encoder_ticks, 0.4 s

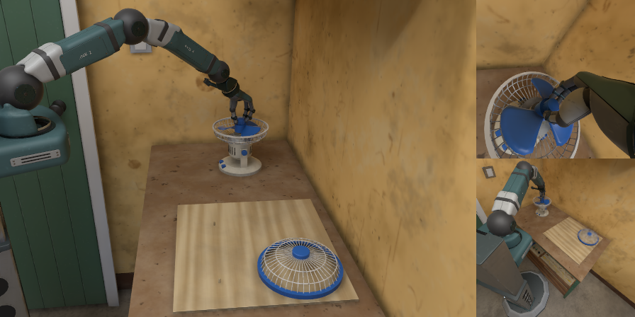R joints -9 63 63 17 5, 794 133 198, 0 6 -100, 100 8 0, 25, tips 17 27 124, 24 67 125, 6 67 123. Torso joints 778. Base. Camera -33 -1189 777, 47 77 -43, 85 -52 1
1948,2766,2759,2242,2109,25,17,27,124,24,67,125,6,67,123,778,0,0,2048

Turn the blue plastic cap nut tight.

1928,2744,2810,2165,1727,27,16,27,124,24,66,125,6,67,124,778,0,0,2048
